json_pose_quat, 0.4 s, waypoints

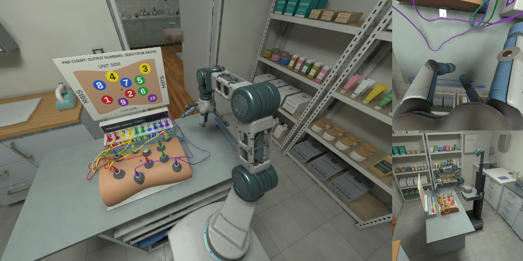R 540 -132 1038, -1 0 -100, 77 -63 0, 20, tips 0 -19 158, 124 0 138, 0 19 158, -124 0 138. Base. Camera 15 132 1565, 65 -27 -71, -38 -93 0
{"arm": {"position": [0.540, -0.132, 1.038], "rotation": [0.001, -0.904, -0.428, 0.003], "gripper": 0.020, "thumb": [0.000, -0.019, 0.158], "index": [0.124, 0.000, 0.138], "middle": [0.000, 0.019, 0.158], "ring": [-0.124, 0.000, 0.138]}, "base": [0.000, 0.000, 0.000]}

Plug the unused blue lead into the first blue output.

{"arm": {"position": [0.584, -0.240, 0.987], "rotation": [0.000, -0.992, -0.126, -0.001], "gripper": 0.019, "thumb": [0.000, -0.020, 0.158], "index": [0.124, 0.000, 0.137], "middle": [0.000, 0.020, 0.158], "ring": [-0.125, 0.000, 0.138]}}
